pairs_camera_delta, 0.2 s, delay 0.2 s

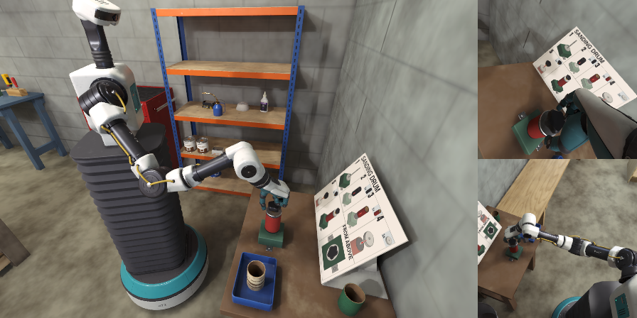R 122 161 770, 0 85 53, 98 -11 18, 36, tips 15 11 124, 15 82 126, 6 43 74, -10 40 66, -21 39 60. Base. Camera 717, -1 -84 -54

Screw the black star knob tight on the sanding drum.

position x=+1 y=+0 z=-2 rotation rx=+0.5 ry=-35.5 rz=-22.1 grip=-9 thumb thumb_x=+0 thumb_y=+4 thumb_z=+0 index index_x=+0 index_y=-5 index_z=+0 middle middle_x=+0 middle_y=+0 middle_z=+0 ring ring_x=+0 ring_y=+0 ring_z=+0 little little_x=+0 little_y=+0 little_z=+0
